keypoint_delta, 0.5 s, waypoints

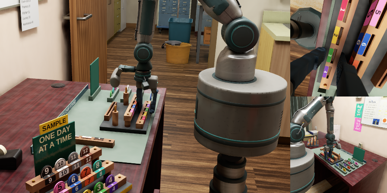R 4 580 1406, 0 100 0, -99 0 14, 33. Base. Camera 616, 1 35 94, 100 -3 0

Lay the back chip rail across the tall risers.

R493410493500501499500501499 B500500500
